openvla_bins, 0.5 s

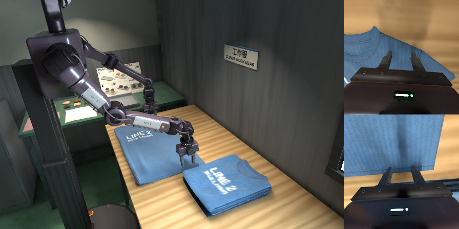R 85 260 1295, 7 90 44, 92 -22 31, 52. L -154 26 1806, 6 90 44, 92 -22 31, 52. Base. Camera 842, -6 -90 -44

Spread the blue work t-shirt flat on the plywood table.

130 141 134 127 126 128 121 130 139 135 127 127 127 120 128 128 128
